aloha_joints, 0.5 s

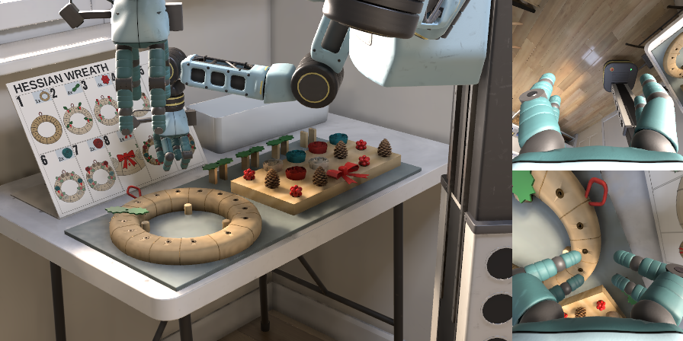R joints 10 10 16 85 7 -97 58, 440 -380 87, 1 1 -100, 26 -97 0, 37, tips 19 -27 111, 19 26 111, -19 27 111, -19 -26 111. L joints 120 69 -106 110 104 -98 131, 428 306 442, 0 0 -100, 0 -100 0, 112, tips 19 66 131, 19 -66 131, -19 -66 131, -19 66 131. Torso joints 810. Base. Camera 341 1298 754, -4 -93 -37, -100 5 -1
[2.096, 1.205, -1.841, 1.928, 1.822, -1.714, 2.286, 1.00, 0.019, 0.066, 0.131, 0.019, -0.066, 0.131, -0.019, -0.066, 0.131, -0.019, 0.066, 0.131, 0.178, 0.175, 0.276, 1.477, 0.127, -1.687, 1.020, 0.33, 0.019, -0.027, 0.111, 0.019, 0.026, 0.111, -0.019, 0.027, 0.111, -0.019, -0.026, 0.111, 0.810, 0.000, 0.000, 0.000]

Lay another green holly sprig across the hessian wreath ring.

[2.095, 1.204, -1.842, 1.926, 1.821, -1.713, 2.286, 1.00, 0.019, 0.066, 0.131, 0.019, -0.066, 0.131, -0.019, -0.066, 0.131, -0.019, 0.066, 0.131, -0.071, 0.401, 0.412, 1.550, 0.402, -1.643, 0.509, 0.33, 0.019, -0.027, 0.111, 0.019, 0.027, 0.111, -0.019, 0.026, 0.110, -0.019, -0.026, 0.110, 0.810, 0.000, 0.000, 0.000]
